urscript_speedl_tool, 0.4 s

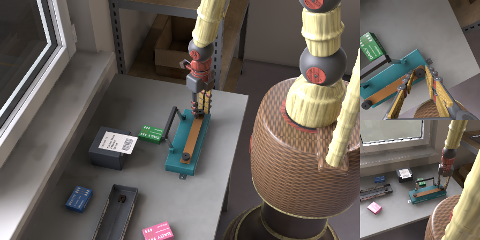R 55 1275 1262, 0 100 -1, 70 0 71, 34. Camera 2098, -1 72 69, 100 1 0

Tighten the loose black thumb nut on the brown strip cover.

speedl(in_tool([0.000, 0.001, -0.001, 0.00, 0.00, 0.44]), a=5)
rq_move(233)
